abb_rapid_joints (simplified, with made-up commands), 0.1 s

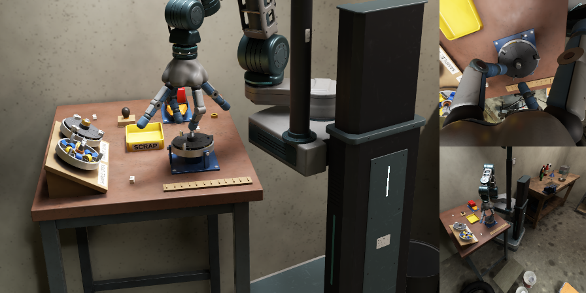R joints -47 -68 5 108 1 63 -73, 28 444 119, -2 6 -100, -99 -12 1, 39, tips 0 -28 157, 124 0 138, 0 29 157, -124 0 138. Torso joints 544. Base. Camera -1363 1110 714, 81 -44 -40, -49 -87 -3
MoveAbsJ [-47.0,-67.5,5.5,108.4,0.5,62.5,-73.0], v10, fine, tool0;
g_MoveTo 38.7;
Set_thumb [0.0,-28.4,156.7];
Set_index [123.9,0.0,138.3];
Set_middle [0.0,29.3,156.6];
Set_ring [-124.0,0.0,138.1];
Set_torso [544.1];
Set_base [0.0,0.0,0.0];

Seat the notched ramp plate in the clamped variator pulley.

MoveAbsJ [-47.1,-67.9,6.7,110.2,0.1,62.5,-72.4], v150, fine, tool0;
g_MoveTo 30.6;
Set_thumb [0.0,-24.0,155.1];
Set_index [123.0,0.0,139.1];
Set_middle [0.0,22.9,154.5];
Set_ring [-121.3,0.0,139.9];
